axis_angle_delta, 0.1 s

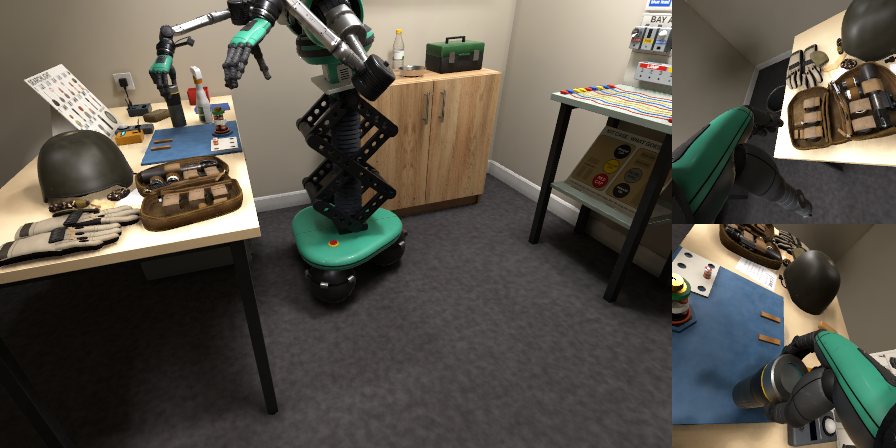R 626 -143 906, -1 0 -100, 35 94 0, 53, tips 15 12 125, 23 80 125, 6 80 126, -10 43 56, -22 42 51. L 346 477 1032, 0 1 -100, -85 -53 -1, 96, tips 15 12 123, 21 -106 124, 4 -106 125, -12 -107 122, -28 -104 102. Base. Camera 388 1541 1207, -19 -84 -51, -97 25 -5

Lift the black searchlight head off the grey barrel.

right position: 0.0 0.1 -1.9; rotation: 0.06 -0.30 -0.95 1.6; gripper: 3.8; thumb: 0.1 1.8 -0.2; index: -0.1 -1.0 -0.1; middle: 0.0 -0.9 -0.2; ring: 0.0 0.0 -0.1; little: 0.1 0.0 0.0
left position: 0.0 0.1 0.0
base: 0.0 0.0 0.0
